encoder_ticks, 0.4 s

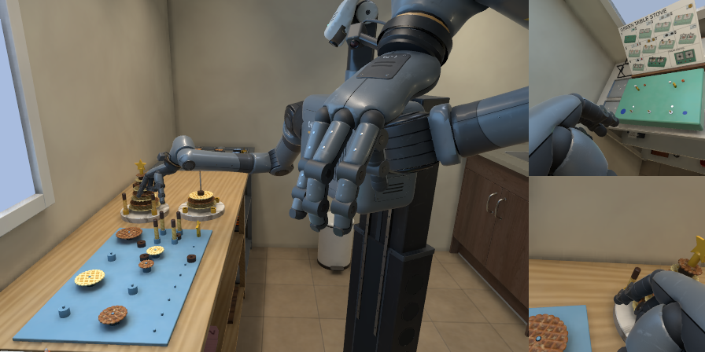R joints -13 47 13 109 25 -69 70, 492 -553 134, 27 18 -95, 51 -86 -2, 70, tips 17 -13 122, 29 104 124, 6 44 75, -13 40 67. L joints 80 139 -62 114 -71 72 -160, 393 441 476, 0 0 -100, -94 -34 0, 96, tips 17 13 122, 29 -106 123, 6 -107 125, -18 -107 121. Torso joints 739. Base. Camera 599 706 596, -38 -87 -30, -92 40 1
1898,2579,2198,3294,2329,1268,2846,70,17,-13,122,29,104,124,6,44,75,-13,40,67,2960,3633,1346,3342,1236,2865,227,96,17,13,122,29,-106,123,6,-107,125,-18,-107,121,739,0,0,2048

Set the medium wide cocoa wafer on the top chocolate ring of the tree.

2044,2532,2051,3135,2239,1342,2875,70,17,-13,122,29,106,124,6,44,75,-13,40,66,2960,3633,1347,3342,1236,2865,227,96,17,13,122,29,-106,123,6,-107,125,-18,-107,121,739,0,0,2048
